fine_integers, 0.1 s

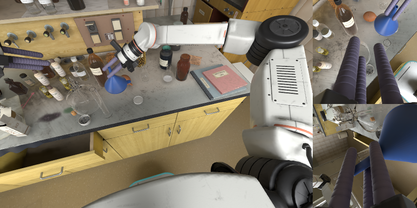R 617 78 238, 1 82 -57, 66 -44 -61, 26. L 560 256 369, 55 -51 -66, -61 -78 10, 29. Camera 125 -17 628, 55 -15 -82, -26 -97 0
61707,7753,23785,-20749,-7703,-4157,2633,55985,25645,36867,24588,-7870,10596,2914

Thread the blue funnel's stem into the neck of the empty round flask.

61813,6754,25011,-20385,-9089,-5402,2047,56491,24353,37896,24721,-7205,9760,2396
